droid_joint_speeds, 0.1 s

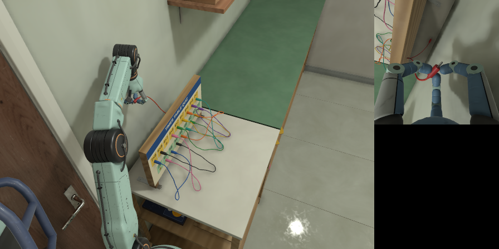R joints 71 24 54 15 92 -66, 238 -509 390, 12 -8 -99, 99 -4 13, 13, tips 0 -18 132, 13 7 132, -9 5 132. Torso joints 193. Base. Camera -401 170 1198, 34 -59 -73, -89 -45 -6

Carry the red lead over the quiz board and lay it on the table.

[0.07, -0.45, 0.25, 0.10, -0.08, -0.03, 1.00, 0.000, 0.000, -0.009, 0.012, -0.003, 0.001, 0.000, 0.000, 0.000, 0.000, 0.000, 0.000, 0.00]
